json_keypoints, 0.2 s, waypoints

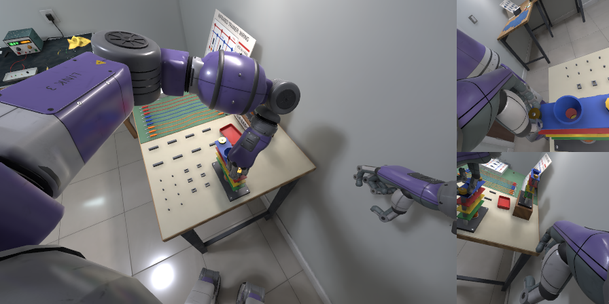R 327 -247 202, -7 16 -98, 91 42 0, 30, tips 16 16 107, 16 78 108, 6 44 74, -10 40 66. L 346 58 167, 0 0 -100, 91 -42 -1, 17, tips 15 -30 124, 24 -61 126, 6 -62 126, -10 -43 56. Base. Camera 94 20 604, 56 16 -82, 27 -96 0
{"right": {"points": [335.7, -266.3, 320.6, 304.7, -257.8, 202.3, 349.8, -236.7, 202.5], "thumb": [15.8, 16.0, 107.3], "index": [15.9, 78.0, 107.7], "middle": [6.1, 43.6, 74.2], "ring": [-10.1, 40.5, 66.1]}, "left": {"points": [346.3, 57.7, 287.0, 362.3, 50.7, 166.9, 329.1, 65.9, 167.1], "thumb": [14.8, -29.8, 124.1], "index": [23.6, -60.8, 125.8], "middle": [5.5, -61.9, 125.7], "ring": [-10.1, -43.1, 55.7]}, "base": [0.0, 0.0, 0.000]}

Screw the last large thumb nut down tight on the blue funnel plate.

{"right": {"points": [335.5, -266.7, 319.9, 304.3, -258.2, 201.6, 349.8, -236.9, 201.8], "thumb": [15.2, 15.8, 106.9], "index": [15.7, 78.1, 107.7], "middle": [6.1, 44.0, 73.3], "ring": [-10.1, 40.5, 66.2]}, "left": {"points": [344.3, 57.0, 286.9, 362.0, 54.0, 167.0, 328.1, 59.8, 166.8], "thumb": [15.2, -29.8, 124.1], "middle": [5.5, -62.0, 125.7], "ring": [-10.1, -41.8, 56.4]}, "base": [0.1, -0.3, 0.000]}
